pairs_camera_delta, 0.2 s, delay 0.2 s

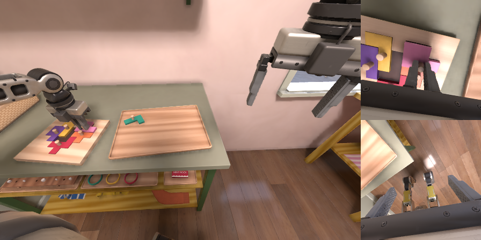R 204 -32 268, 0 74 68, 95 21 -23, 110. L -391 25 547, -2 66 75, 100 8 -4, 13. Base. Camera 1251, 0 -74 -68

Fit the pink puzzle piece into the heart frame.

L: position x=+0 y=+4 z=+6 rotation rx=-5.1 ry=+0.6 rz=-0.7 grip=-3
